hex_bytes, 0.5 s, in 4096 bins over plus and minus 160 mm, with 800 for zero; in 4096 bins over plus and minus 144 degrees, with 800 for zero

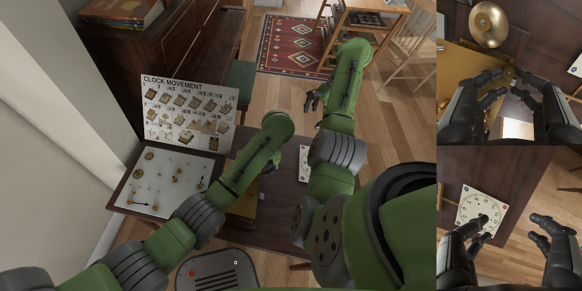R 381 548 511, 0 100 0, -21 0 98, 69, tips 18 -43 146, 18 43 147, -18 43 147, -18 -43 147. L 155 638 327, 0 100 0, 100 0 10, 18, tips 19 16 147, 18 -18 147, -18 -10 145, -18 11 145. Base. Camera 752, 0 82 57, 100 0 0

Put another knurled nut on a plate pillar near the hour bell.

80080080080080080072F8008008008008008008008008008008008008198557F38027FF6B2C9680085280B8007B38098007A280C80085D80D800800800
